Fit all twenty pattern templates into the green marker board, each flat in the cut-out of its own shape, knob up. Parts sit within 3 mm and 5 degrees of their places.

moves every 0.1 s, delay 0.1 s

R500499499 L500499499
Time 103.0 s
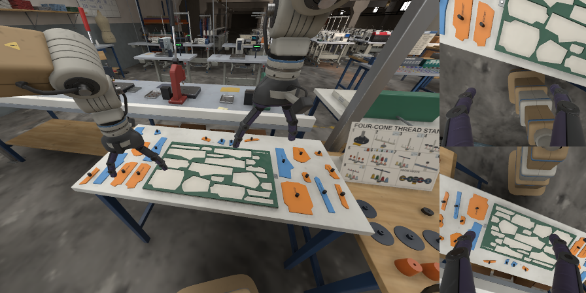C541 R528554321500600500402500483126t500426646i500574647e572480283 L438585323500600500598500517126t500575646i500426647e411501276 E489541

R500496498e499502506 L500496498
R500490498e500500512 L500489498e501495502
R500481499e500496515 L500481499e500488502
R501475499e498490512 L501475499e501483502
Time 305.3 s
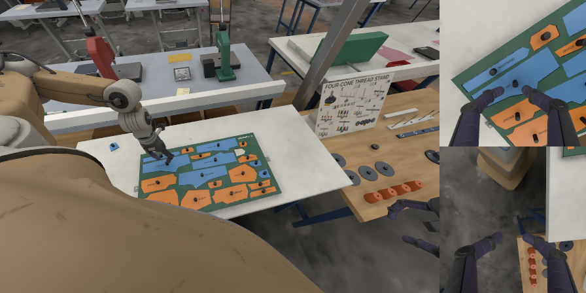C556 R615604258499600500493500600034t500474646i500525646e631516210 L437632326502600500598498478033t500525646i500476647e388540319 E528556

L448493518500466501500
L440499520500461501500
L439499520500460501500
L439499520500460501500
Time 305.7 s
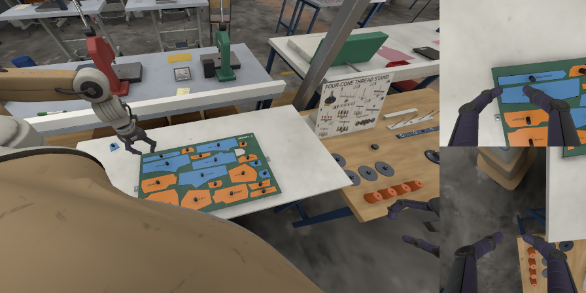C556 R615604258499600500493500600034t500474646i500525646e632516211 L414630335501600500595499531034t500526646i500475647e377536305 E528556

L441499521500460501500
L441499520500461501500
L440498520501460501500
L442498520501461501500
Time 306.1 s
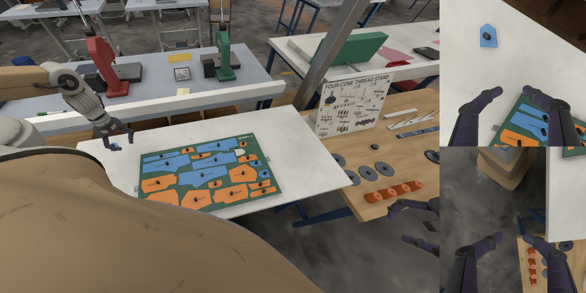C556 R615604258499600500493500600034t500474646i500525646e632516211 L389631344501600500562500579034t500526646i500475647e374534300 E528556

L446499518500464501500
L457505515500471501500
L471511510501480501500
L486514505501490501500
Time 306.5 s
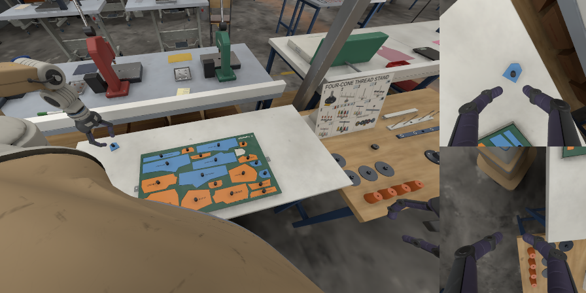C556 R615604258500600500493500600034t500474646i500525646e632516210 L371633351501600500523500597034t500526646i500475647e376536304 E528556

L495513500
L500507499
hold
hold
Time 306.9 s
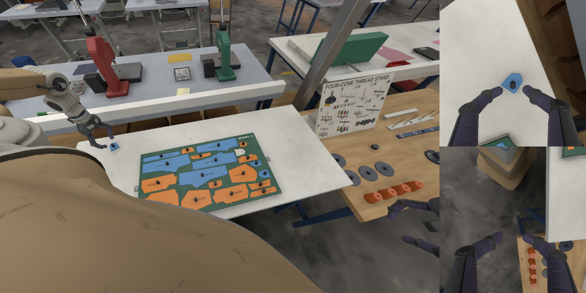C556 R615604258500600500493500600034t500474646i500525646e632516210 L369637351501600500521500598034t500526646i500475647e377538306 E528556

hold
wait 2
L502505498500500501500t500495500i500505500
L503511498
L503513499t500495500i500505500
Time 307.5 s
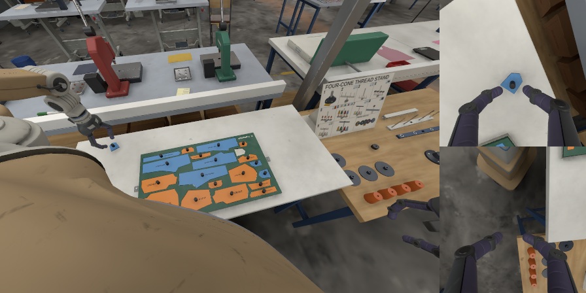C556 R615604258500600500493500600034t500474646i500525646e632516211 L370639351500600500521500598030t500523646i500477647e378538307 E528556

L501511499t500495500i500505500
L501507498t500495500i500505500
L500503498t500495500i500505500
Lt500495500i500505500
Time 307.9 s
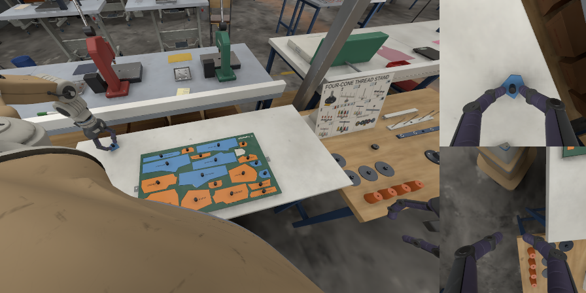C556 R615604258500600500493500600034t500474646i500525646e632516210 L370644351500600500521500598018t500517646i500482647e379540308 E528556

Lt500495500i500505500
Lt500495500i500505500
Lt500499500i500501500
Lt500496498i500507497
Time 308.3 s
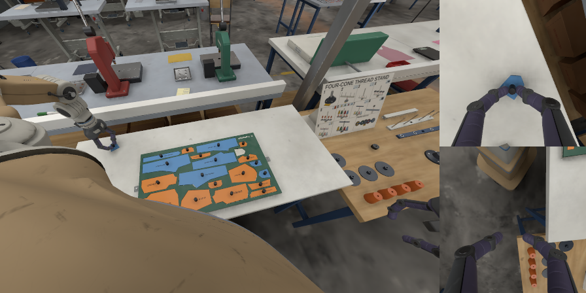C556 R615604258500600500493500600034t500474646i500525646e632516211 L370644351500600500521500598010t500513647i500486647e379540308 E528556

Lt500492496i500512494
Lt500489495i500516493
hold
L501497499t500495498i500508497
L501489499t500496499i500506498
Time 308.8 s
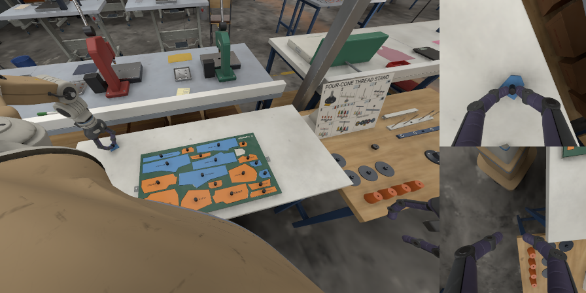C556 R615604258500600500493500600034t500474646i500525646e632516211 L370644351500600500521500598008t500512646i500488646e379540308 E528556

L501478499
L506468498501502500500
L514465497500505500500t500494498i500507498
L536476496500513500500t500493497i500509497
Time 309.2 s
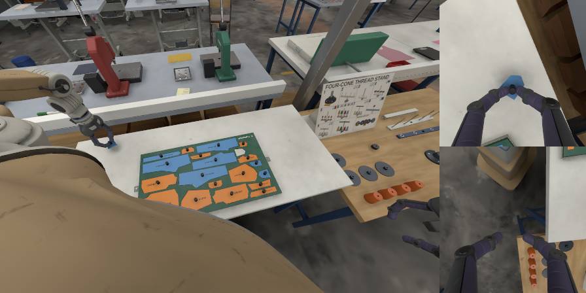C556 R615604258500600500493500600034t500474646i500525646e632516210 L371635351499600501523499597009t500512646i500487646e376536303 E528556

L559489496500521500500t500492497i500511496
L570497495500526500500t500492496i500513494
L572498495500527499500t500491496i500515494
L570499495500526499500t500490495i500516493
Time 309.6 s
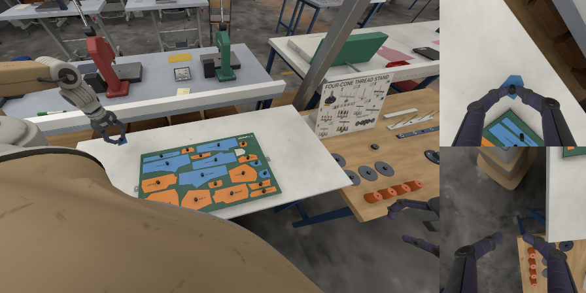C556 R615604258500600500493500600034t500474646i500525646e632516211 L395630349499600501551499586008t500511646i500487646e377536306 E528556

L570499494500526499500
L571499494500527499500t500492497i500513495
L571498494500527499500t500495498i500508497e534508536
L572498495500527499500t500496499i500507498
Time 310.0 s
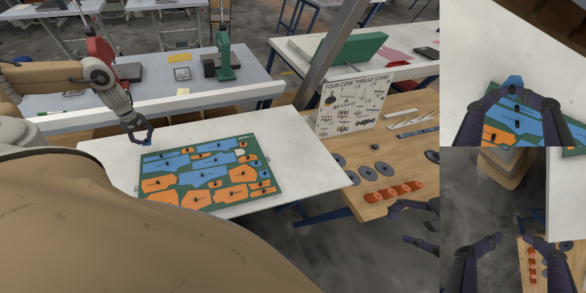C556 R615604258500600500493500600034t500474646i500525646e632516211 L425630347501600502580498560008t500512646i500487646e388540319 E528556

L570498495500526499500e547502537
L572499494499527499500e556498537
L569498495500526499500e560494532
L568498495500526499500i500507497e563495526
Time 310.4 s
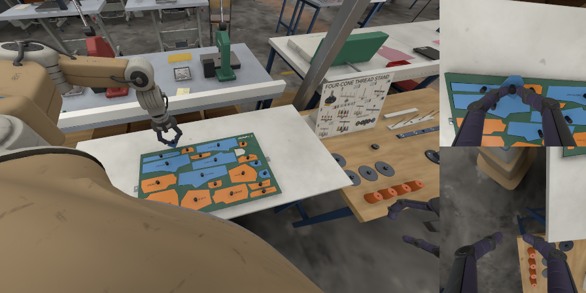C556 R615604258500600500493500600034t500474646i500525646e631515210 L455630345502600501597498525008t500512646i500487647e410540333 E528556

L569498495500526499500e563499519
L570498495500526499500e566500513
L570499494500526499500t500495498
L569498495501526499500
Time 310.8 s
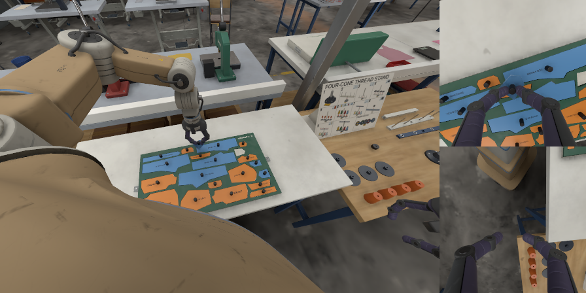C556 R615604257500600500493500600034t500474646i500525646e631516210 L484630343502600500599498487008t500512646i500487646e437539339 E528556

L569498495501527498500t500494497i500509496
L569499495500526498500t500492497i500511496
L565501495500525499500t500492496i500512495
L546508496501518499500t500491496i500514494
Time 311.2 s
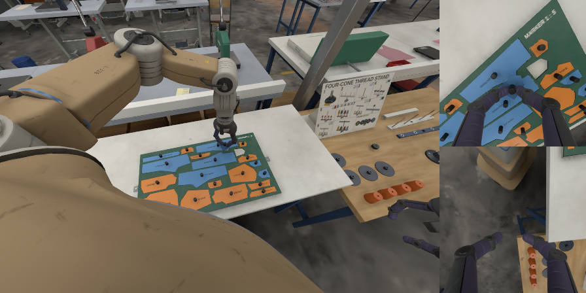C556 R614604257500600500493500600034t500474646i500525646e631515210 L513630341503600498587496451008t500512646i500487646e466539333 E528556

L525516498501510498500t500490495i500515493
L509520499
L501517500
L498508500t500492497i500513495
